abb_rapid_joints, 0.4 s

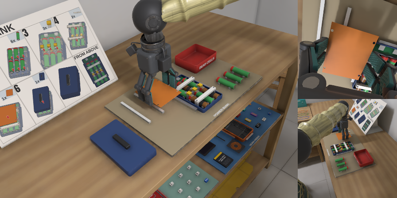R joints 112 -4 74 78 -64 -79 57, 690 305 59, 0 -1 -100, 34 -94 1, 86. Torso joints 438. Camera 103 533 556, 73 -24 -64, -39 -92 -9
MoveAbsJ [112.4,-4.5,73.7,78.4,-63.8,-78.7,56.6], vmax, fine, tool0;
g_MoveTo 86.2;
Set_torso [438.0];

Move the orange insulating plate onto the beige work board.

MoveAbsJ [109.8,-10.4,72.9,71.2,-64.7,-78.0,55.8], vmax, fine, tool0;
g_MoveTo 82.8;
Set_torso [439.1];
